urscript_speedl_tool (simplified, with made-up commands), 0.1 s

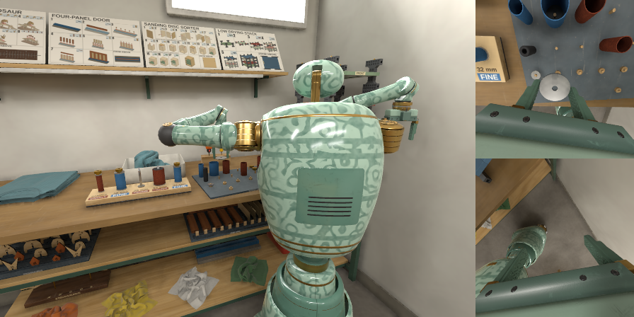R 704 178 1007, 0 100 0, 100 0 -7, 110. L -88 287 1129, 0 100 1, 99 0 15, 57. Base. Camera 445, 0 26 97, 100 1 0

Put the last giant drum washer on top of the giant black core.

right: speedl(in_tool([0.000, 0.000, 0.000, 0.00, 0.00, 0.00]), a=5)
right: rq_move(0)
left: speedl(in_tool([-0.044, -0.281, 0.000, -0.03, 0.00, -0.43]), a=5)
left: rq_move(158)
set_base([0.000, 0.000, 0.00])
